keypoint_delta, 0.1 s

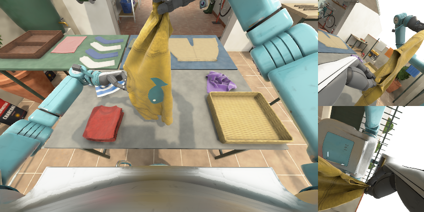R 6 53 254, -87 34 -35, 31 -18 -93, 0, tips 15 38 125, 22 48 125, 5 48 125. L -129 333 312, 71 17 -69, -70 0 -72, 0, tips 13 -44 124, 22 -48 125, 4 -44 124. Base. Head 0 56. Camera 1433, 0 83 56, 100 0 0

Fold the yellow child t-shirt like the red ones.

R500500500500500500500500500t505539479i495474486m500487492 L500500500500500500500500500t507465479i496525486m501510494 E500499
